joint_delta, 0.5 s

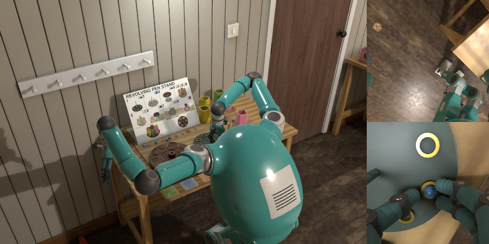R joints 132 57 -86 136 -79 77 88, 331 -67 829, 0 0 -100, -95 -31 0, 18, tips 0 -18 145, 12 16 146, -12 17 146. L joints 116 141 -66 108 -65 110 -53, 262 548 1009, 0 0 -100, 61 -79 0, 126, tips 0 75 145, 12 -74 147, -12 -74 147. Torso joints 331. Base. Camera -886 885 1998, 71 -43 -55, -54 -84 -3

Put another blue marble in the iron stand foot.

R565529564472619552461501t500500500i500501501m500500500
